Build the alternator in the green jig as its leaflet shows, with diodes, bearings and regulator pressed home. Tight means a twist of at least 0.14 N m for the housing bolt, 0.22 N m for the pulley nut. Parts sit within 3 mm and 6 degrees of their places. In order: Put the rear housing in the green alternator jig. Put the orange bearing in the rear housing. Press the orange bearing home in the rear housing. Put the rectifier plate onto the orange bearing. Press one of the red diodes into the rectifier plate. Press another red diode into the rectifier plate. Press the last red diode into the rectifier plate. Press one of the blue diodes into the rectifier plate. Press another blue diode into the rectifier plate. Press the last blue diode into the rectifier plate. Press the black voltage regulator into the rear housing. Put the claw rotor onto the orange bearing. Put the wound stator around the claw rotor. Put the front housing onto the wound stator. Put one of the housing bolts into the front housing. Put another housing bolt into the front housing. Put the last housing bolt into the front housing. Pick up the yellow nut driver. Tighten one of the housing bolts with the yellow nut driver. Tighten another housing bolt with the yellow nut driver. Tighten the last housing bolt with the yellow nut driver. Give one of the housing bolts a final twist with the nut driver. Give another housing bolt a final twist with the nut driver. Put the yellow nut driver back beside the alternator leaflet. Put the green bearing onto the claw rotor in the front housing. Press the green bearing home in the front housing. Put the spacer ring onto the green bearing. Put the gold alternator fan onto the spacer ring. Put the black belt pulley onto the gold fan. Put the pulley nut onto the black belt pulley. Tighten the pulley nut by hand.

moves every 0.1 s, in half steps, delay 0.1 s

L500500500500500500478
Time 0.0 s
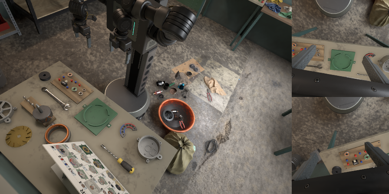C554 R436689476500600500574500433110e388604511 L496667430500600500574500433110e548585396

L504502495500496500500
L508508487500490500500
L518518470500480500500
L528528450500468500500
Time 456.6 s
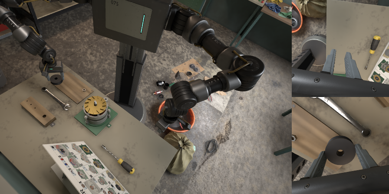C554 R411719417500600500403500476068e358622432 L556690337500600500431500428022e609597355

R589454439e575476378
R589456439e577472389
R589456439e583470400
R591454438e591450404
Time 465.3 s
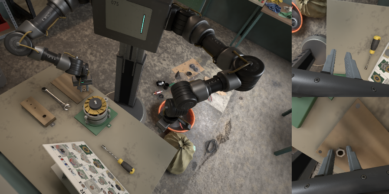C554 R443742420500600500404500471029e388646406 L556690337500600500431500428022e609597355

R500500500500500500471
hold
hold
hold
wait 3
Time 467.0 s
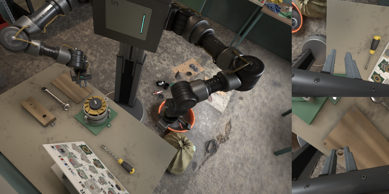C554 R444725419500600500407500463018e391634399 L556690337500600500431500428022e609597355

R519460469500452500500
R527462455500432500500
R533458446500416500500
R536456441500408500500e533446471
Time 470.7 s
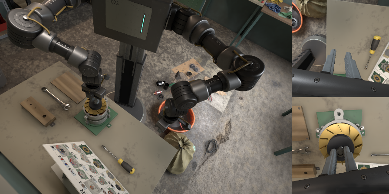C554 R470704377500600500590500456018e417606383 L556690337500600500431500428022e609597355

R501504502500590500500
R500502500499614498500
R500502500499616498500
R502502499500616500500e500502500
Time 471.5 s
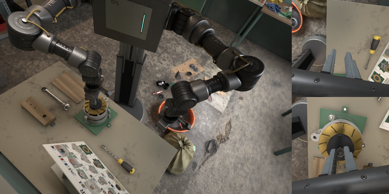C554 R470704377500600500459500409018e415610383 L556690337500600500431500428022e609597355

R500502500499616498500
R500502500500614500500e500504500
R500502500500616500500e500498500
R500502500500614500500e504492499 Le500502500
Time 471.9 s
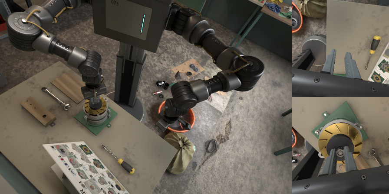C554 R470704377500600499405500468018e415609383 L556690337500600500431500428022e609597355

R500502500500616500500
R498502501500616500500e498506501 Le500504500
R498502501499618498500e502492499
R498502501500616500500
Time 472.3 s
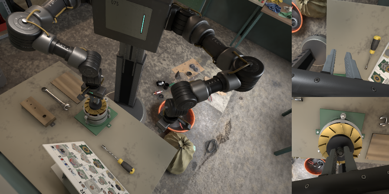C554 R469704377500600499413500549018e415608383 L556690337500600500431500428022e609598355

R498502501500616500500
R498502501500614500500e500502500 Le500502500
R500502500500614500500e504490499 Le500504500
R501500502500616500500 Le498492501
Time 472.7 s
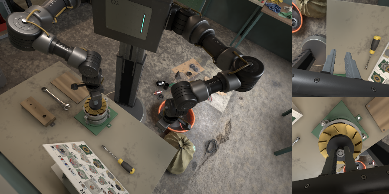C554 R469704377499600500476500597018e416608383 L556690337500600500431500428022e609598355

R501500502500618500500e498506501 Le498488501
R501500502499614498500e502492499
R501500502500614500500
R501500502500616500500e494512502
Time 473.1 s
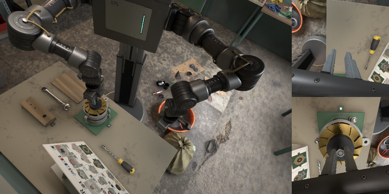C554 R469704377499600500556501583018e416608383 L556690337500600500431500428022e608596355

R501500502500608500510
R501500502500570500508
R500500500500528500500
hold
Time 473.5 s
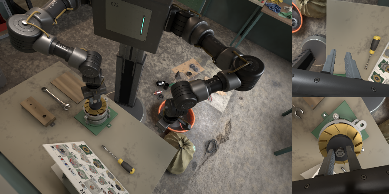C554 R469704377499600500590501544028e415611383 L556690337500600500431500428022e609597355

hold
hold
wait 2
R498500501500452500500e508470497
R498500501500404500500e512460496
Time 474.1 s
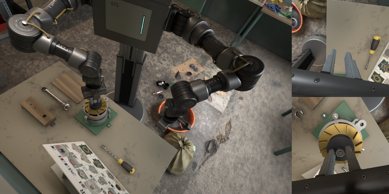C554 R469704377499600500584501554026e416609383 L556690337500600500431500428022e609597355

R500498500500378500500
R502498499500378500500
R500500500500378500500
R499500498500378500500
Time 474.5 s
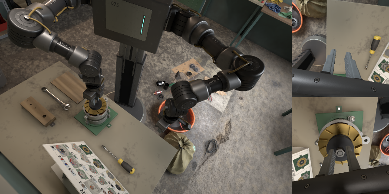C554 R469704377499600500513501599026e417604383 L556690337500600500431500428022e609597355

R499500498500378500500
R500500500500378500500
R501500502501378502500e509478498
R500500500500378500500
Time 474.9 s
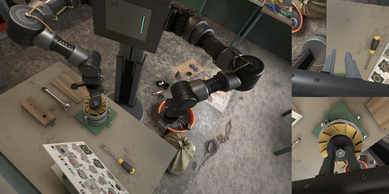C554 R469704377500600500441500581026e419601382 L556690337500600500431500428022e609597355

R502498499500378500500
R500498500500378500500e514476499
R500500500500380500500
R502500499500380500500
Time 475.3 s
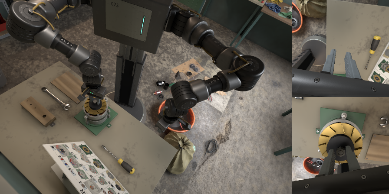C554 R469704377500600499400500506026e422597382 L556690337500600500431500428022e609597355

R503500500500378500500e517478500
R500498500500378500500
R500500500500380500500
R501500502500380500500e500498500
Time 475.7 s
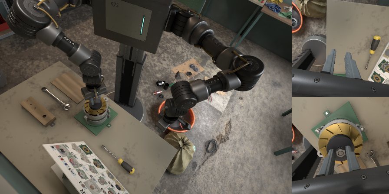C554 R470704377500600500439500421026e425593382 L556690337500600500431500428022e609597355

R500500503500376500500e490510500
R500500503500376500500
R498500501500378500500e500500500
R500500500500378500500e500502500
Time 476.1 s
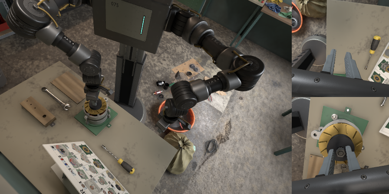C554 R470704377500600500511500401026e424593382 L556690337500600500431500428022e609597355

R501500502500380500500
R500500503500386500474
R498498501500426500500
R498500501500472500500
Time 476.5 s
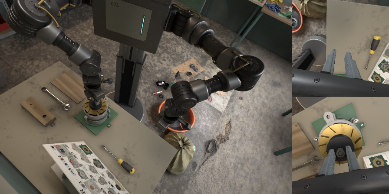C554 R470704377500600500582500443019e425592382 L556690337500600500431500428022e609597355

R500500500
hold
hold
R500500500500548500500
R500500500500596500500
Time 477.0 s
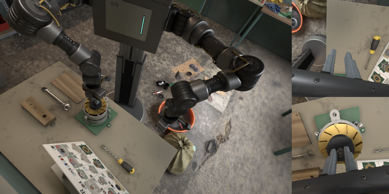C554 R470704377500600500576500435018e425592382 L556690337500600500431500428022e609597355

R500500500500620500500
R500500500500620500500
R500500500500622500500e490518500
R500500500500622500500
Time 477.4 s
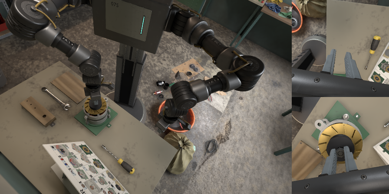C554 R470704377500600500512500401018e421597382 L556690337500600500431500428022e609597355

R500500500500624500500
R500500500500624500500
R499500498500622500500e493518500
R498500501500622500500
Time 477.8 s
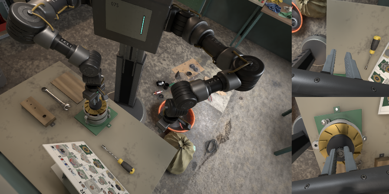C554 R470704377500600499431500428018e419601382 L556690337500600500431500428022e609597355

R498500501500622500500
R498500501500622500500
R498500501500622500500e493514500
R498500501500622500500
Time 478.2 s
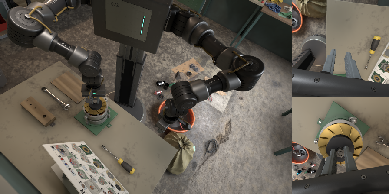C554 R469704377500600499402500517018e417605383 L556690337500600500431500428022e609597355

R500500503500622500500
R500500503500620500500
R500500503500620500500
R501500502500622500500e503496498
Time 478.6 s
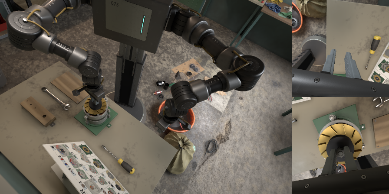C554 R469704377499600499450500586018e415610383 L556691337500600500431500428022e609597355

R501500502500622500500e505490496
R501500502500622500500
R501500502500622500500e498502501 Le500502500
R501500502500624500500e503492498
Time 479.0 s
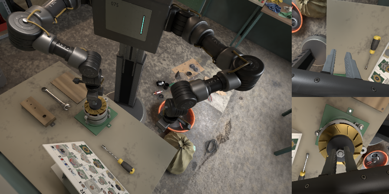C554 R469704377499600500523500597018e415609383 L556690337500600500431500428022e609597355

R501500502500622500500
R501500502500614500510e496510501
R501500502499574498508
hold
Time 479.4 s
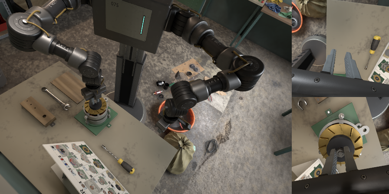C554 R469705377500600500587500549028e415610383 L556691337500600500431500428022e609597355

R500498500500504500500
hold
hold
R500500500500452500500
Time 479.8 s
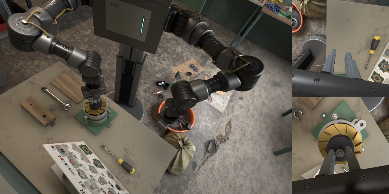C554 R470704377500600500590500544026e415610383 L556690337500600500431500428022e609597355

R497500500500404500500
R497500500500378500500e509478498
R500500500500378500500
R500500500500378500500
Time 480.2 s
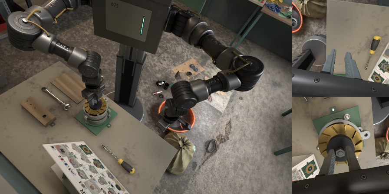C554 R469704377500600500544500590026e416607383 L556690337500600500431500428022e609597355

R500500500500378500500e509480498
R500500500500378500500
R500498500498378501500
R500498500498378501500e516476498
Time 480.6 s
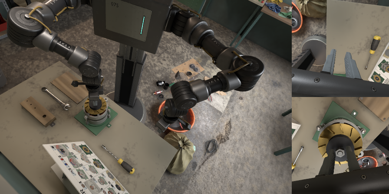C554 R469705377500600500460500592026e418603383 L556690337500600500431500428022e609597355

R502500499500378500500
R502500499500378500500
R500500500500378500500e514480499
R499498498500378500500
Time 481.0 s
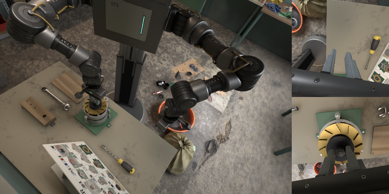C554 R470705377500600499404500528026e421598382 L556690337500600500431500428022e609597355

R502498499500378500500
R501500502500380500500
R501500502500378500500e517478500
R501500502500380500500e503490500
